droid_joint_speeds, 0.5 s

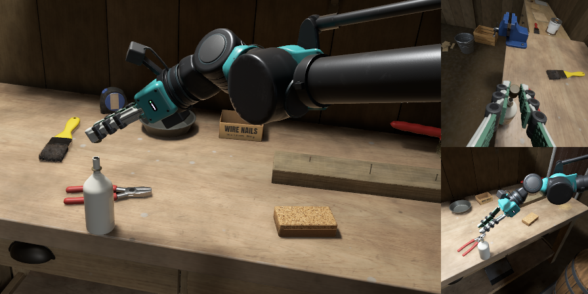R joints -49 11 111 39 48 130, 597 587 1087, 9 81 -58, 99 -11 0, 16. Camera -122 269 1467, 87 14 -47, 19 -98 6

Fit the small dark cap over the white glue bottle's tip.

[-0.01, 0.06, 0.13, 0.00, 0.00, 0.01, 1.00]
